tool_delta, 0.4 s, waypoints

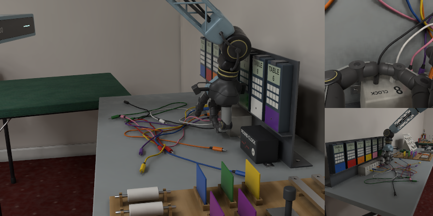R 159 382 1138, -13 96 26, -21 -28 94, 0, tips 0 -12 159, 30 94 176, 0 8 161, -30 94 177. Base. Camera 411, -1 27 96, 100 3 0

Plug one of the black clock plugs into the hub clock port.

R489501495500499499500t500520486i500500500m500469475r500499500 B500500500
